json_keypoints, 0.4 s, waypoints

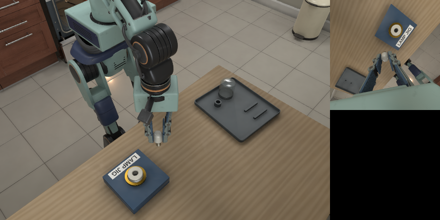R 516 -231 134, -1 1 -100, -69 -72 0, 24. Base. Camera 842 -527 729, -47 46 -75, 71 71 -1
{"arm": {"points": [516.2, -232.0, 253.7, 530.6, -215.6, 133.7, 500.5, -247.1, 133.7]}, "base": [0.0, 0.0, 0.000]}

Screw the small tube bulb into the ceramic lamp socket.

{"arm": {"points": [520.4, -310.4, 244.2, 528.3, -293.8, 124.1, 510.6, -327.4, 124.3]}, "base": [-0.1, 0.1, 0.000]}
